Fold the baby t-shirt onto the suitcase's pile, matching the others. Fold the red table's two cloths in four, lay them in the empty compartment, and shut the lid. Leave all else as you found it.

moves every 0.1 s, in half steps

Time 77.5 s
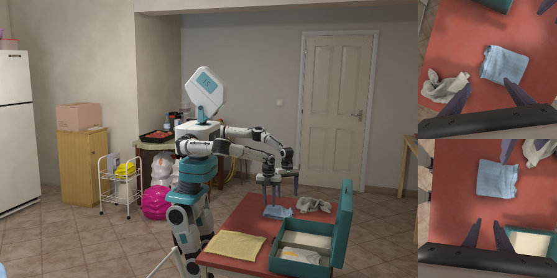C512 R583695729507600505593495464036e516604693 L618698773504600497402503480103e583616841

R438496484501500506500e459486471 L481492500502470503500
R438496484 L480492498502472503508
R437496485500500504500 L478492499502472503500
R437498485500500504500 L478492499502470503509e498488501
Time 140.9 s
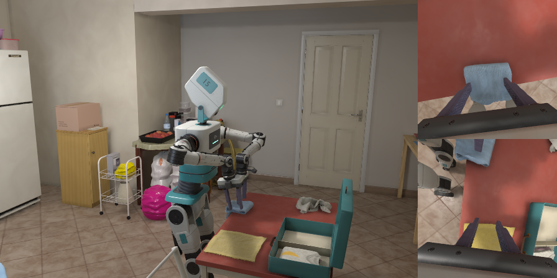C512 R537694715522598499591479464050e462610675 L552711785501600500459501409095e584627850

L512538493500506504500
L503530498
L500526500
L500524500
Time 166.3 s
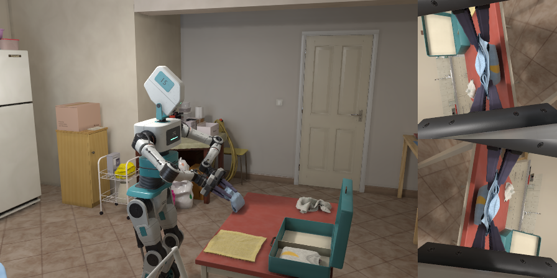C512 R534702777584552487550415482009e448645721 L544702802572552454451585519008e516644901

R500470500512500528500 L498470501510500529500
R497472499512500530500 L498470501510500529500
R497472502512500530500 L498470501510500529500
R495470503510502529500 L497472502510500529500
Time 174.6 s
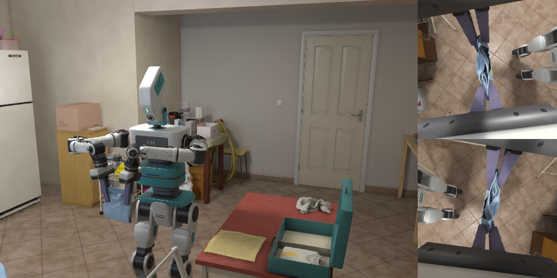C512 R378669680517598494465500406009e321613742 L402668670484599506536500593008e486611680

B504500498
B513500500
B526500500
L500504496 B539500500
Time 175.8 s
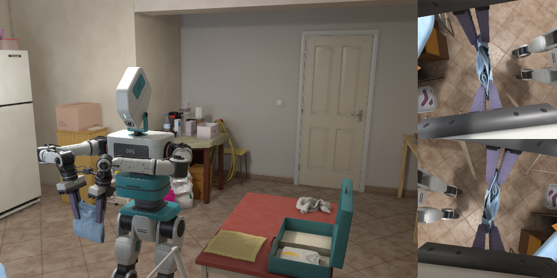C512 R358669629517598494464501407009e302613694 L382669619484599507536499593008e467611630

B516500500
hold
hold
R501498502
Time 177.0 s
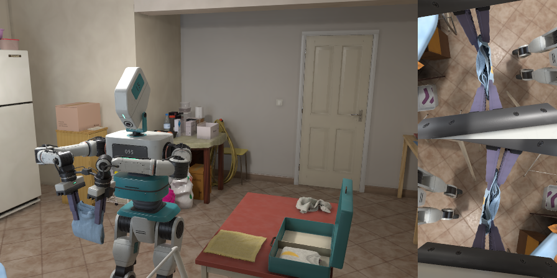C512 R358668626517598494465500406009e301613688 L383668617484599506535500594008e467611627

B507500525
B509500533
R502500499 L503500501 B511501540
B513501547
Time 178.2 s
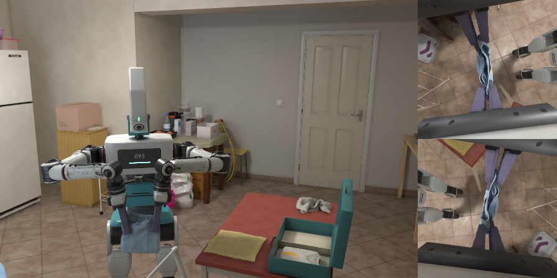C512 R423669593517598504519501402009e338613619 L448668598483599497481500598008e513611648

L501500502500498500500 B522502581
B522502581
B521501580
B521501578
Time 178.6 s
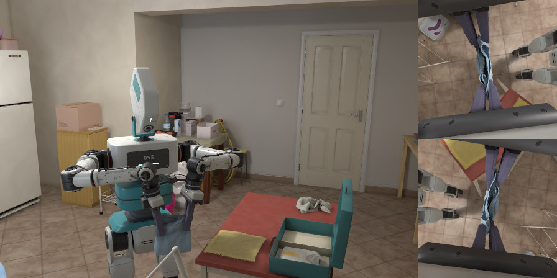C512 R452669590516598508540501408009e368613595 L476669601484598493459500591008e530611667

L500498500 B520501576
B519502572
B518502568
R498498501 B517501563
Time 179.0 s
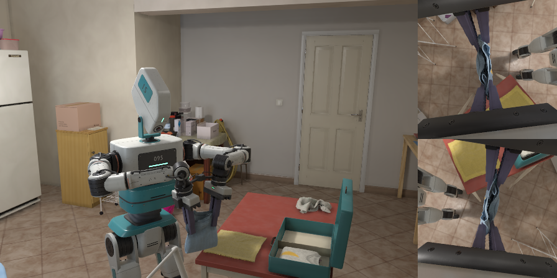C512 R485669595513598511562501421009e399613580 L506668611486598489438500579008e540611686

B516500558
B514500552
B512501546
B510501539
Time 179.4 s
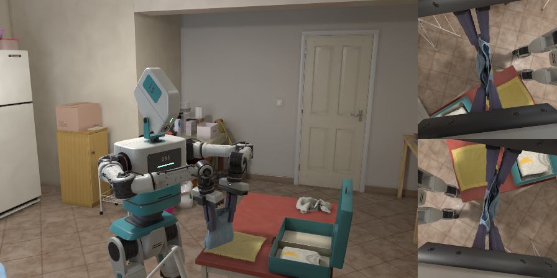C512 R504668602511598513573501432009e423613574 L522668621488598487427500568008e545611702

B508500531
R499500498 L499500498 B506500523
R496500498 L496500498 B504500515
B502500507
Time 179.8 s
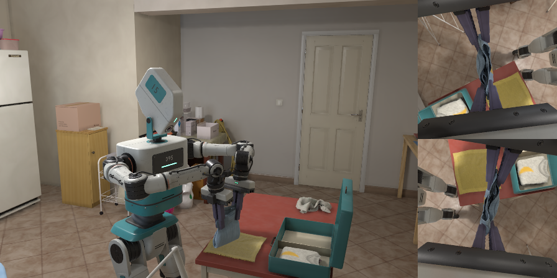C512 R512669606511598514577501437009e434613572 L529668626489598487422500563008e546611709

hold
R499500498 B500500501
B501500503
L502500499 B502500505
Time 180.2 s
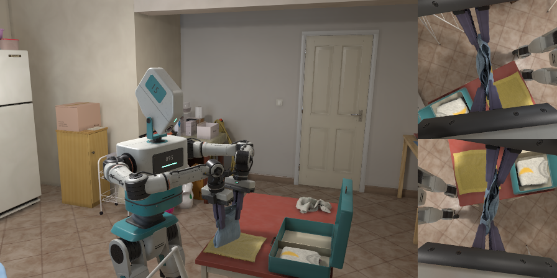C512 R512668606511598514578500437009e435613572 L529668627489599487422500563008e547611709

B502500507
B502500508
B502500509
B503500510
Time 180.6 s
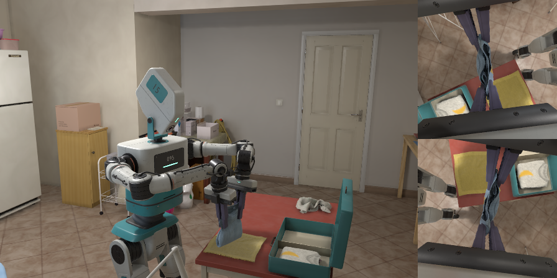C512 R515669608510598514579501439009e438613572 L532668629490599486421500561008e547611712

B503500511
B503500513
B504500514
B504500514
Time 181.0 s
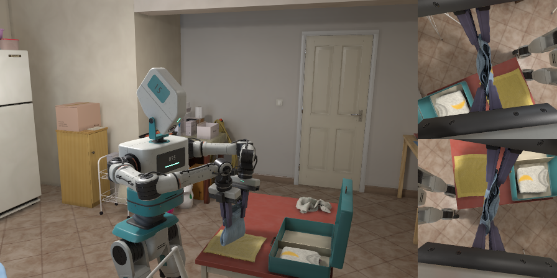C512 R520668611510598515582501442009e444613571 L535668632490599486418500557008e547611715

B504500515
B504500516
B504500516
B505500517
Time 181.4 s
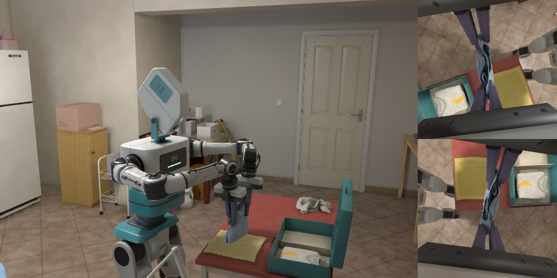C512 R525668614509598515584501446009e452613571 L540668636491598485415500553008e547611720

B505500517
L500500500 B505500517
B504500517
B504500518
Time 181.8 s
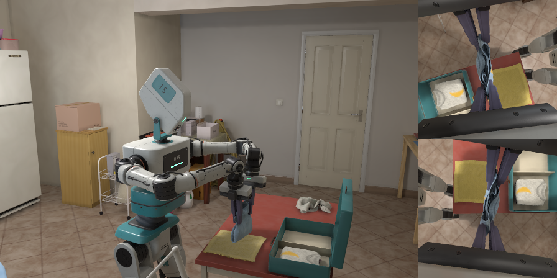C512 R531669618508598516587501451009e460613571 L544668641492598485413500549008e548611725

B505500517
B505500516
B504500516
B504501516
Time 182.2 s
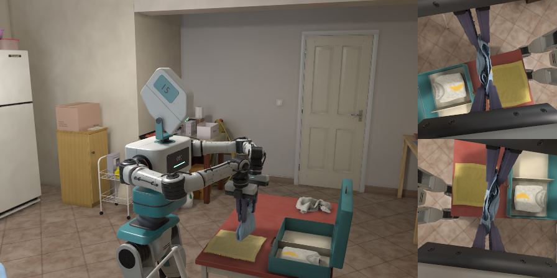C512 R537669623507598516590501456009e468613572 L548668646492599485410500544008e547611730

B504501515
B504500514
B503499513
B503500511
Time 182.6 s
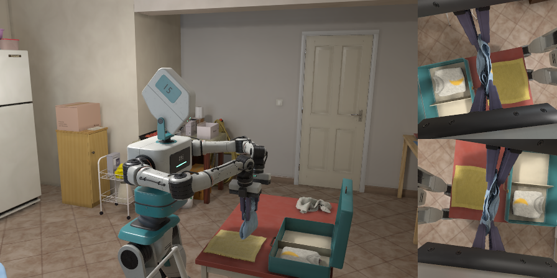C512 R540669626507598516591501459009e474613573 L551668650493598484409500541008e547611735

B503500510
B503500509
B502500508
B501500507
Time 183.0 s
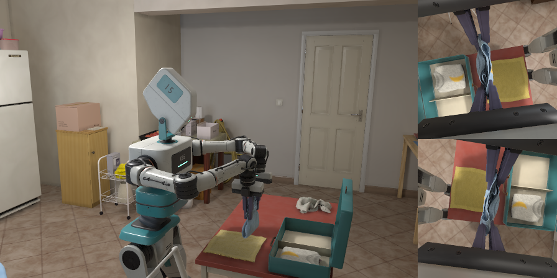C512 R543669629506598517592501462009e479613574 L554668653493599484407500538008e547611738

B501500506
B501500504
hold
hold
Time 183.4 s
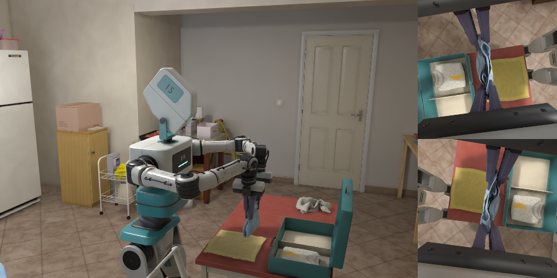C512 R544669630506598517593501463009e480613574 L554668654494598484407500537008e546611739

hold
hold
hold
hold
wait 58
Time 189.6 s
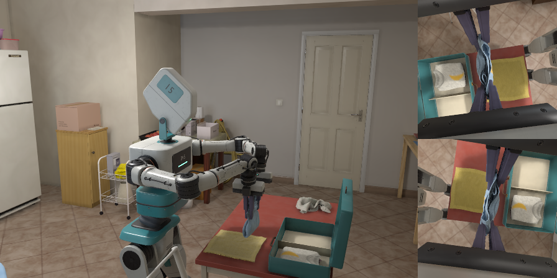C512 R544669630506598517593501463009e480613574 L554668654494599484407500537008e546611739

R520522497502498508500 L518522499502500508500
R537542496506498513500 L537542496507498515500
R546552495506498517500 L546552495506498517500
R546550495505498516500 L544550495505498516500
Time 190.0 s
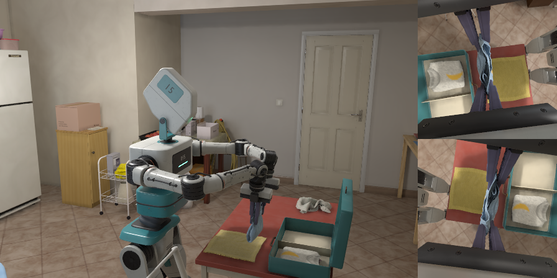C512 R551676629496598520593511464009e486617581 L561676654485598487407490536008e546616733

R547548497506498513500 L540548497507498515500
R546546495505498511500 L542546496507498515500
R541534491500500504500 L541536491502498503500
R538520489496500493500 L538522489498500492500
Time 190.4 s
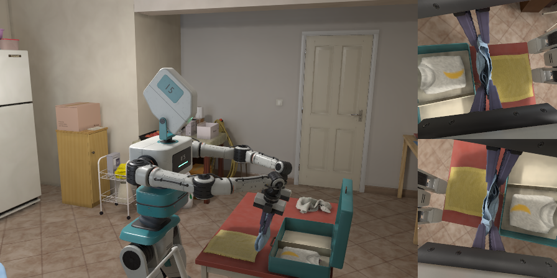C512 R560686628488596523592520465009e495621597 L570686652475596491408480535008e544620721

R534512486494500487500 L535512488494500487500
R534514486494500487500 L536512485494500487500
R538516486497500488500 L538516486497500488500
R537516487497500488500 L537516487497498488500
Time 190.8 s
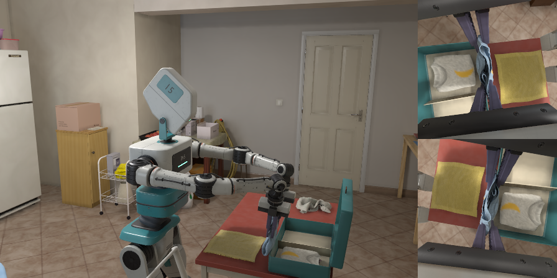C512 R568689625496598520593511465009e496621600 L577689649484598488407489536008e543621718

R534516486494500487500 L534516486494498487500
R534516486493498485500 L534516486493500485500
R537516487493500485500 L537518487495500484500
R537518487495500484500 L537518487495500484500e500498496
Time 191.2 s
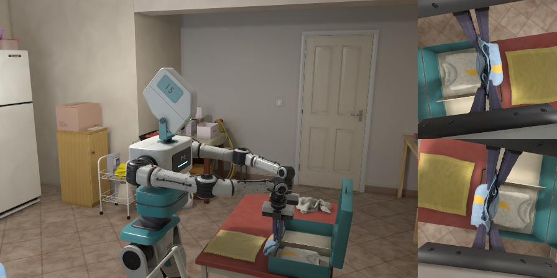C512 R576692622506599516594500465009e497623602 L585693646494599484407500536008e543623716

R537518487495500484500 L536516485493500485500e499500498
R536516485493500485500 L537514487493498485500
R532512487494500487500 L530514488494498487500
R529512490495500489500 L526512489495500489500
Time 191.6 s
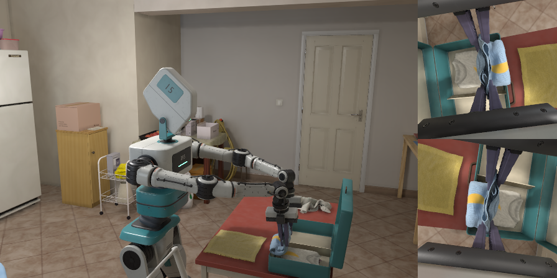C512 R583696620515598512593490465009e497624604 L592696644503598480407510535008e542624715

R525512492495500489500 L524512490497500490500
R525512492495500489500 L525512492497500490500
R524510490495500489500 L525510492495500489500
R524508493497500490500 L524510493495500489500
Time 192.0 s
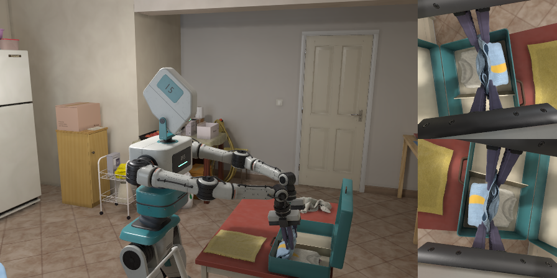C512 R588698617523597509592481465009e498626606 L597698642511597477408518535008e541625714

R516506495498500492500 L514506496
R506502499
L501498497
hold
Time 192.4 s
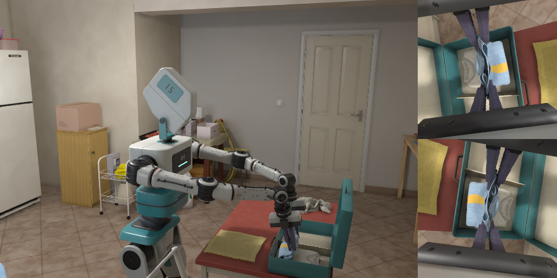C512 R591699616527596508591477465009e498627606 L600699641514596476409522535008e541626714

hold
R508508498499500498500 L508508498500500496500
R517516494500500496500 L517518494498500492500
R522520494499498494500 L519522493498500492500
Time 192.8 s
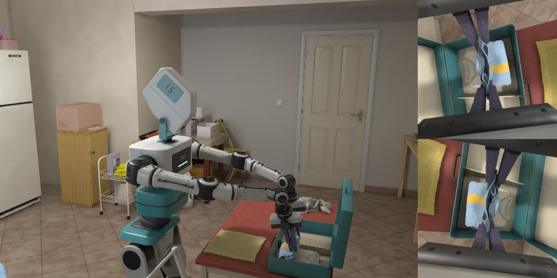C512 R592701616528596508591476465009e499627610 L602701640517595475410525535008e541627713

R519520493496498493500 L519520493498498492500
R515518493496500493500 L517516494498498492500
R515516493498500492500 L513516494496500493500
R513516494498500492500 L511516495497500495500
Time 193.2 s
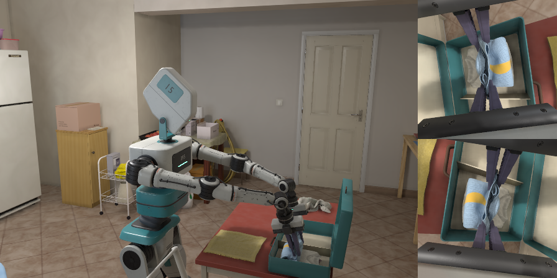C512 R595705615532594507590472466009e499629616 L605704639521594474411530534008e540630711

R511516498496500493500 L510516497499500494500
R508508498 L505508497
hold
hold
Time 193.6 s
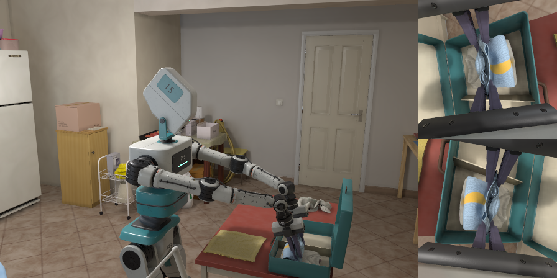C512 R597707614536593505589468467009e499631616 L606707638524593473412533534008e539631711

hold
hold
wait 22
R503498498501500497510 L502498499499500498505
R503496498500502496517 L502496499498500497518
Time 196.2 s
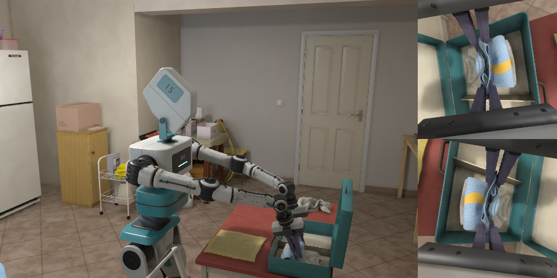C512 R597707614536593505588467467009e499631614 L606707638524593472412533534008e539631711

R503496498499502494500 L502494499498500497500
R503494501499500494527 L503494498497500495526
R505490497499500494500 L508490498497500495500
R510488497499500494518e501486486 L510488497497500495510
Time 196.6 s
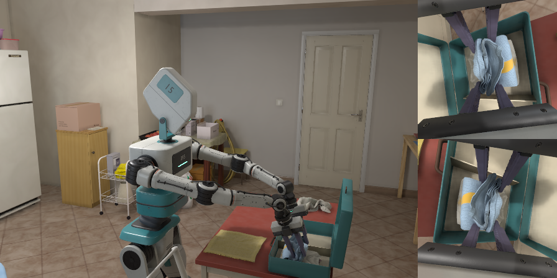C512 R598705614540591504587463466036e497631606 L607705638528592471413537533036e541630714

R511486495497498495500e502488496 L511486495499500494500
R511484495497500495500 L512486497499500494500
R511484495499500494500 L511484495497500495500
R513482494499500494503 L513484494497500495503
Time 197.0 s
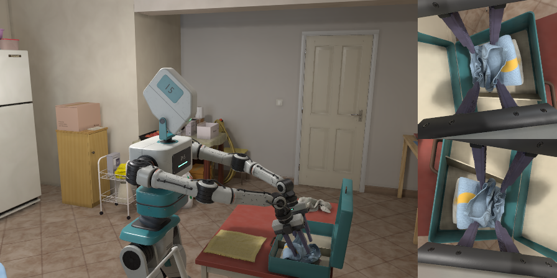C512 R601702613544590502585459467046e497629605 L610702637532590469415541532046e541629715

R514482496499500494500 L513482494499500494500
R514482496499500494500 L511482495499500494500
R513482494499500494500 L511482495499500494500
R513482494497500495500 L514482496498500492500
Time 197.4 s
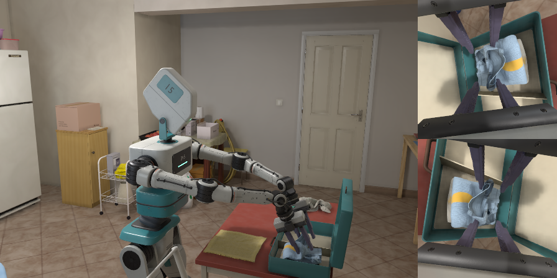C512 R603698612548588501583455468049e497628604 L613698636536588468417545532049e542628715

R513486494497500495500 L515486493496500493500e503488501
R514490496498500492500 L515490493497500495500e500488496
R516492495498500492500 L515490493499500494500e499496494
R516492492498500492500 L515490493498500492500
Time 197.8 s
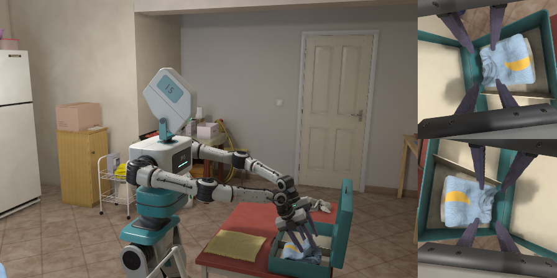C512 R607695610552585499581450469049e497627604 L616695635540585466419550531049e542626715

R516490495498500492500 L516490495498500492500
R513492494497500495500 L516494495498500492500
R510496497498500497500 L509496495
R504498500
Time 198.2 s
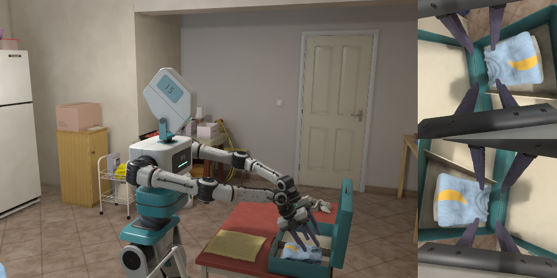C512 R609694609556583497579446470049e497627605 L619694633544583465422555530049e542626715

hold
hold
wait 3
R495498499501502502497 L499498503
R466486502504508507500 L489490513501492506500
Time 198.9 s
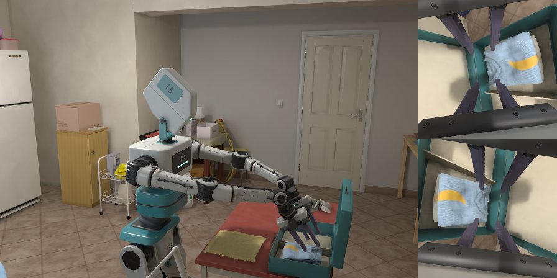C512 R609694609556583497578446469049e497627605 L619694634544582465422555530049e542626715

R437474504506512513500e476466426 L476480526505486511500
R415468503507516519500e473456430 L468472531507482515500
R406464503509518523494e475456440 L467470534505480516500
R403462505509520523500 L465470535506480517500
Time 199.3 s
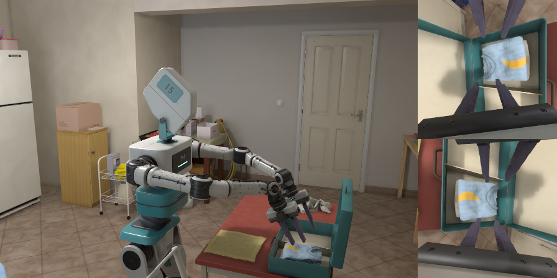C512 R595688610547588496580455459040e491619589 L613689639541587472414547522049e544621720

R403462505508520525500 L465470538506480517508
R406472508508524521500 L466474528505478516500
R411488512509528515497 L471486513501476513514
R413500515507532512500 L473492502497476511500
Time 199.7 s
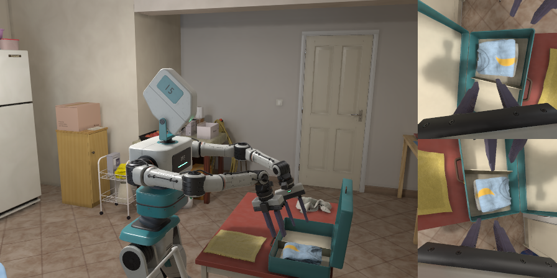C512 R574681612533594494577470443037e485613579 L606683646534592481407536508050e545617723

R416500516507534512500e477484474 L472494501497476511509
R416500516507532512500 L474494504497476511500
R415500514507532512497 L473494502497476511507
R416502516507534512500 L472494501497476511500
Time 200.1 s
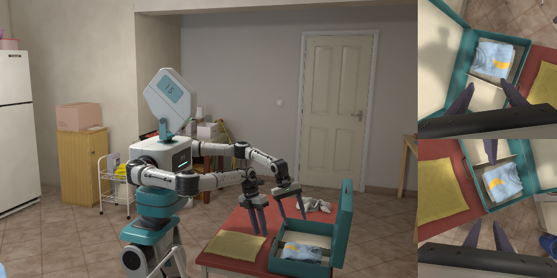C512 R554681615523597492560479423034e479611573 L599681647529595485405527488077e545615723

R416500516508534509500 L472492501497476511506
R416500516508532509500e478492479 L472492503497476511500e497490499
R418500515507532512496 L471492502499476510507e498484497
R416500516507532512500 L473492502499476510500e498488497
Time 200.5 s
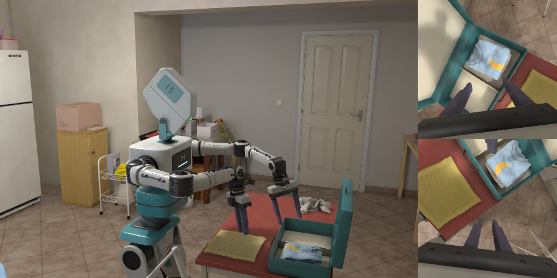C512 R538681618516598493542486410030e474610569 L594680647524596488406520471090e545613723

R416500516507532512500 L473492502497476511500e501498497
R440498513505524509500 L479492501498482508500
R474500507
R496502500501502502500
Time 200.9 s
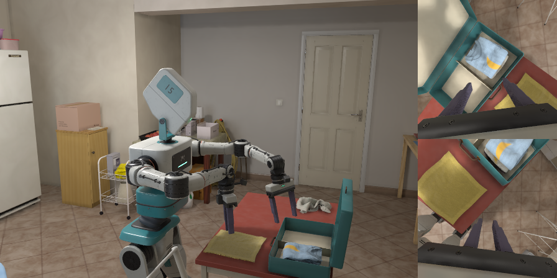C512 R523681621509599494524492403030e471610566 L589678647520597490411514457090e544613722

hold
R501500502 L500500500500500500488
R487508513501506502500 L485508495499492503500
R468522529502516503500 L462522488500480507476
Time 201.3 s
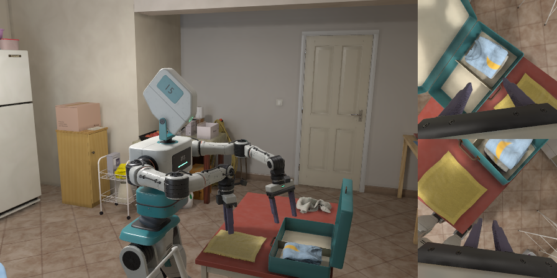C512 R522682622508600495522493403030e471610566 L588679647519598490412513455090e544613722

R458530539504520502500 L447532483499472510500
R455532541505522504500 L445534482499468510478
R453532543505522504500 L446532484501468509500
R453532543503522505500 L445532482501470509488
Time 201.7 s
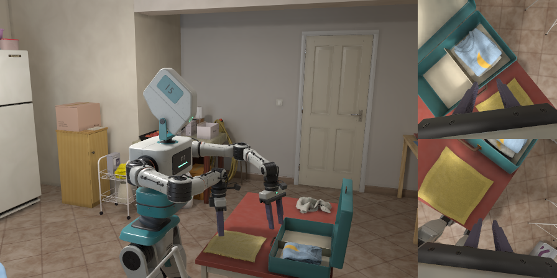C512 R512689631505600497506496400030e473614568 L576686643514599494424507436054e544616719

R453532543503522505500 L445532482499470510500
R453530543505522504500e514516512 L446530481499470510488e493512485
R453530543505524504500 L445532482500470512500e493512481
R455532541505524504500 L445532482500470512500
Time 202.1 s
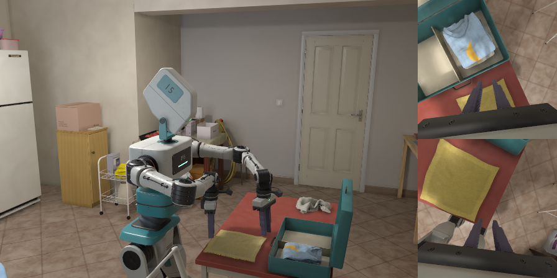C512 R502696641501600499488499401030e477619571 L564693639508600496440502420030e542620715

R467544546504522502500 L448548485501472509500
R487562552501522502500 L455570488501474506500
R499576557501522502500 L458586488501476506500
R504578556500522500500 L460590489502478508500
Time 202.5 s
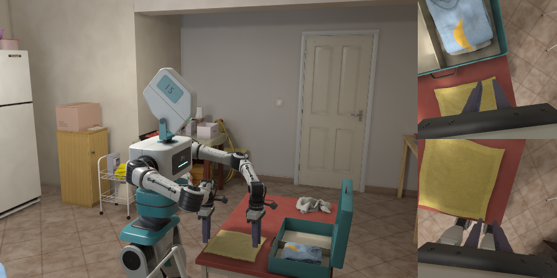C512 R497709652499600500471500404030e483629579 L553708636502600499458500409030e540628710

R502556541501516497500 L469566491503484505500
R500524519 L486528497
R501504502502502499500
R502500499
